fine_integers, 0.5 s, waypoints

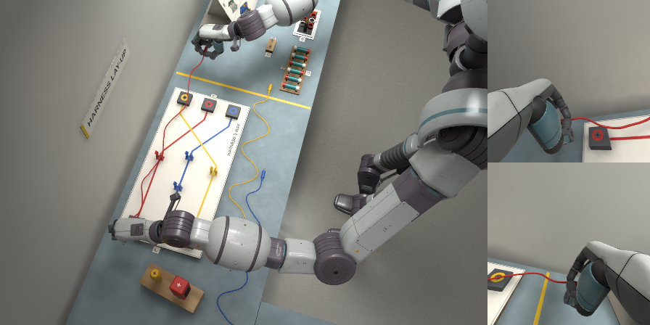R 836 -164 91, 24 18 -95, 95 -25 20, 0, tips 22 48 133, 27 67 136, 9 56 78. L 856 567 105, 34 -3 -94, -88 -35 -31, 0, tips 23 -47 133, 28 -66 137, 9 -55 86. Base. Camera 453 852 1495, 8 -41 -91, -96 -27 4
83625,-16369,9112,24289,19197,4832,0,2246,4805,13293,2732,6695,13627,879,5613,7785,85582,56718,10549,-24090,16732,-4487,0,2332,-4686,13325,2779,-6602,13659,859,-5459,8567,0,0,0

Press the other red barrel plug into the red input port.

81441,-13753,10390,26369,17153,8405,0,2543,5808,12819,2930,5636,13001,878,5641,7724,84399,56891,11873,-25980,12948,-8458,0,2485,-5145,13125,2872,-6080,13344,860,-5459,8696,-19,13,-2
